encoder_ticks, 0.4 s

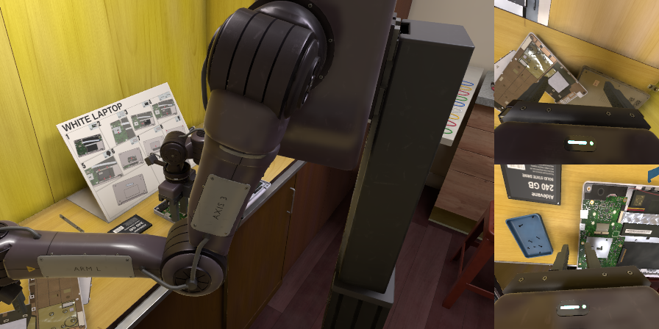R joints -8 3 -23 95 5 -86 23, 377 -98 817, 0 0 -100, -8 -100 0, 30. L joints 11 4 20 81 -1 -93 -19, 485 377 870, 0 0 -100, 0 100 0, 110. Torso joints 871. Base. Camera -43 613 1501, 26 -80 -54, -94 -34 5
1952,2084,1786,3128,2101,1070,2310,30,2172,2092,2277,2974,2036,991,1827,110,871,0,0,2048

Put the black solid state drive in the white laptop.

1978,2076,1790,3119,2076,1050,2279,70,2173,2093,2276,2971,2037,992,1827,110,871,0,0,2048
